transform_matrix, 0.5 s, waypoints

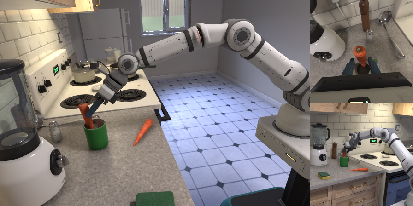R 896 -65 140, 69 0 -73, -12 -99 -11, 42. Camera 774 594 452, -15 -89 -42, -98 19 -5
matrix: 0.717 -0.123 0.686 0.896 -0.167 -0.986 -0.003 -0.065 0.677 -0.112 -0.727 0.140; gripper: 0.042

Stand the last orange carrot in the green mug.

matrix: 0.639 -0.429 0.638 0.824 -0.617 -0.782 0.093 -0.074 0.459 -0.453 -0.764 0.175; gripper: 0.050
